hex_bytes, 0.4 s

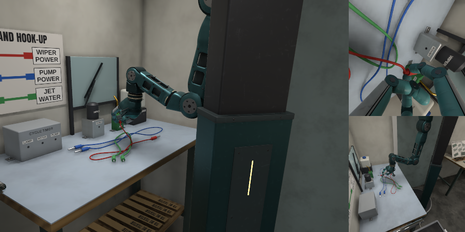R -224 301 1055, -50 71 50, -48 -70 53, 22, tips 0 29 105, 12 7 151, -12 7 151. Base. Camera 391, 1 24 97, 100 -5 0

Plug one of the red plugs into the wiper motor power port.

8F98A18EA8499E45A3F41800800800800800800800800800800800800
